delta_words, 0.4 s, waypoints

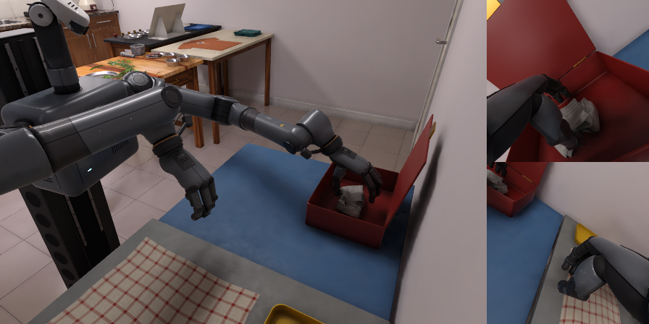R -106 453 551, 0 100 0, 75 0 -66, 21, tips 17 28 123, 25 65 125, 6 65 124, -14 65 121. L 298 537 691, 16 98 -10, -86 19 48, 76, tips 17 -1 123, 28 -93 124, 6 -93 125, -17 -93 121. Base. Camera 589, -1 53 85, 100 2 0

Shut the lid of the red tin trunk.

R right 0 open 1t500500500i500501500r500500500 L right 34 up 114 away 14 tipnear 14 tipright 24 open 1t500500500i500500500m500500500r500500500 B500500500
